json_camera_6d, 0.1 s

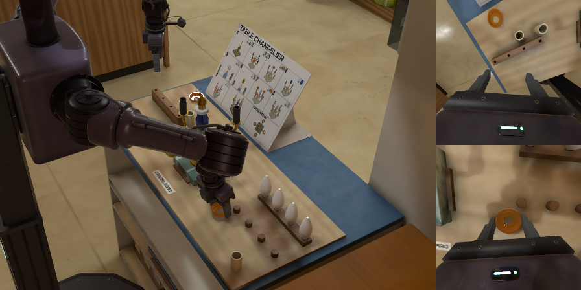R 7 184 1681, 15 68 72, 66 48 -58, 55. L -207 -289 1981, -1 78 62, 1 62 -78, 78. Base. Camera 2022, 1 -78 -62
{"right": {"position": [0.007, 0.184, 1.681], "rotation": [0.740, -0.560, 0.373, 0.656, 0.477, -0.585], "gripper": 0.055}, "left": {"position": [-0.207, -0.289, 1.981], "rotation": [1.000, -0.001, 0.016, 0.013, 0.624, -0.782], "gripper": 0.078}, "base": [0.000, 0.000, 0.000]}

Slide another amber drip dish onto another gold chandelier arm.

{"right": {"position": [0.007, 0.176, 1.674], "rotation": [0.740, -0.560, 0.373, 0.656, 0.478, -0.584], "gripper": 0.045}, "left": {"position": [-0.207, -0.289, 1.981], "rotation": [1.000, -0.002, 0.016, 0.014, 0.624, -0.781], "gripper": 0.078}, "base": [0.000, 0.000, 0.000]}
